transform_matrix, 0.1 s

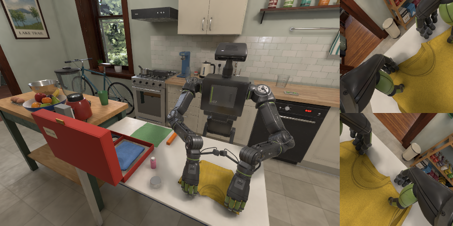R 609 -19 820, -17 1 -99, 97 18 -16, 47, tips 15 16 124, 21 78 125, 4 77 125, -13 78 122, -28 80 109. L 601 145 821, -16 0 -99, -97 18 16, 45, tips 15 -16 124, 21 -76 126, 4 -76 125, -12 -78 122, -28 -80 109. Base. Camera 1110 73 1469, -81 -37 -45, -41 91 1
right matrix: -0.174 0.970 -0.168 0.609 0.984 0.178 0.011 -0.019 0.040 -0.163 -0.986 0.820; gripper: 0.047; thumb: 0.015 0.016 0.124; index: 0.021 0.078 0.125; middle: 0.004 0.077 0.125; ring: -0.013 0.078 0.122; little: -0.028 0.080 0.109
left matrix: -0.178 -0.971 -0.159 0.601 -0.983 0.181 -0.001 0.145 0.030 0.157 -0.987 0.821; gripper: 0.045; thumb: 0.015 -0.016 0.124; index: 0.021 -0.076 0.126; middle: 0.004 -0.076 0.125; ring: -0.012 -0.078 0.122; little: -0.028 -0.080 0.109
base: 0.000 0.000 0.000

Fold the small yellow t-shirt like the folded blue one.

right matrix: -0.176 0.977 -0.120 0.609 0.984 0.179 0.013 -0.020 0.034 -0.116 -0.993 0.821; thumb: 0.015 0.016 0.125; index: 0.021 0.078 0.126; middle: 0.005 0.078 0.125; ring: -0.013 0.078 0.121; little: -0.027 0.080 0.109
left matrix: -0.179 -0.976 -0.124 0.600 -0.984 0.181 0.000 0.146 0.022 0.122 -0.992 0.819; gripper: 0.046; index: 0.021 -0.077 0.125; middle: 0.004 -0.078 0.126
